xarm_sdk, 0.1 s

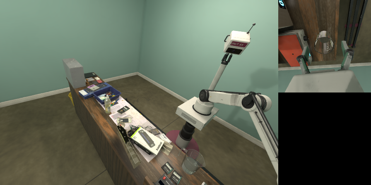R 689 -551 102, 0 0 -100, -9 100 0, 107. Base. Camera 288 -1202 902, -62 58 -53, 63 77 10
arm.set_servo_cartesian([689.0, -550.6, 102.0, 179.8, -0.1, -174.8])
arm.set_gripper_position(722)
base.move(0.0, 0.0, 0.0)

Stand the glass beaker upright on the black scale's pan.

arm.set_servo_cartesian([690.7, -551.8, 69.3, 179.9, 0.0, -174.3])
